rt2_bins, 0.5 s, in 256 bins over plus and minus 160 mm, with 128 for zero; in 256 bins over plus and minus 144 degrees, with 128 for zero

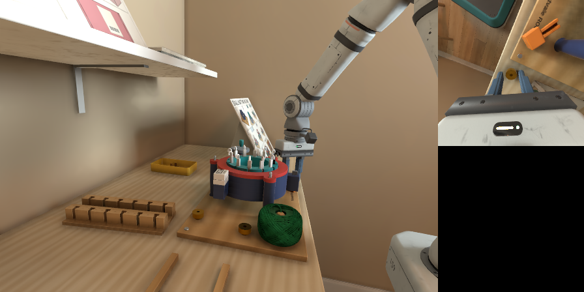R 401 -266 806, 0 0 -100, 80 60 0, 33. Base. Camera 362 482 1060, 36 -91 -22, -93 -37 3

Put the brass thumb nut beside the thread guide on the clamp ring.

0 128 128 122 128 128 128 254 128 128 128
